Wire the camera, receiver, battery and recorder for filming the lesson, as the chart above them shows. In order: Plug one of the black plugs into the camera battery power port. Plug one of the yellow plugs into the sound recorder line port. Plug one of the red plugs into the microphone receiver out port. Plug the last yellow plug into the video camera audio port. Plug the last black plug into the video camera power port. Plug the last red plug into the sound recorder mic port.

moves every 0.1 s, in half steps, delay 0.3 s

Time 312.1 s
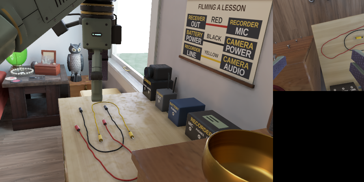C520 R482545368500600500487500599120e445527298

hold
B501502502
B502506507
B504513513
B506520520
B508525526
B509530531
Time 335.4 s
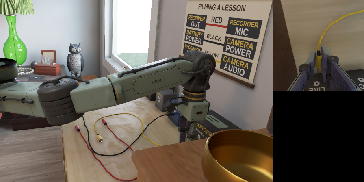C520 R546597402502600501473499596011e459558380

hold
hold
hold
R502498499
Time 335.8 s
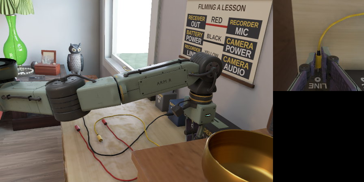C520 R550598401502600501465500594011e462558384

R506498501
R510500503
R511500504
R511500504
R510498503
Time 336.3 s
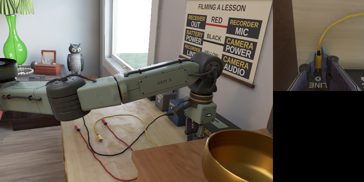C520 R550598401502600501465500594011e462558385

R510498503
R511500504
R512500503
R512500503
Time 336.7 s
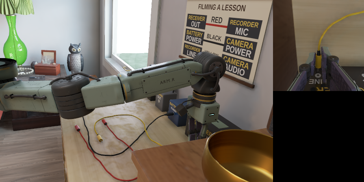C520 R553598402502600501465500594011e464558388

R511500504
R511500504500500497500
R512500503
R514500505
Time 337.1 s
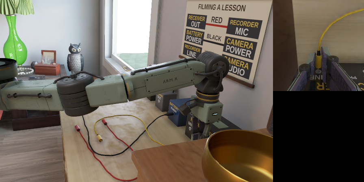C520 R555598403502600501465500594011e466558392

R514498505
R514500505
R516500505
R516500505
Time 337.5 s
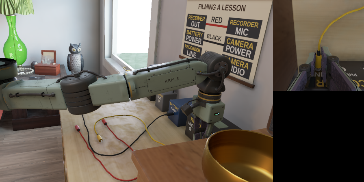C520 R557598404502600501465500594011e468558395

R512500503
hold
R511500504
hold
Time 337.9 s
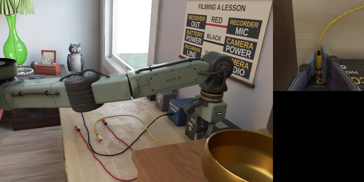C520 R558598404501600501465499594011e469558398

hold
R504500502
R499500498
R497500500500500497500
hold
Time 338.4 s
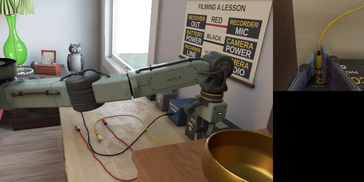C520 R558598404501600501465500594011e470558399

hold
R499498498500500500510
hold
R500500500
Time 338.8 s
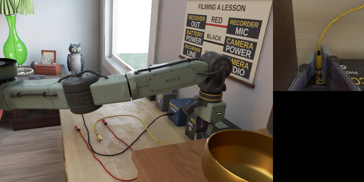C520 R558598404503600501465500594011e468558396

hold
hold
hold
R496494498500498500500
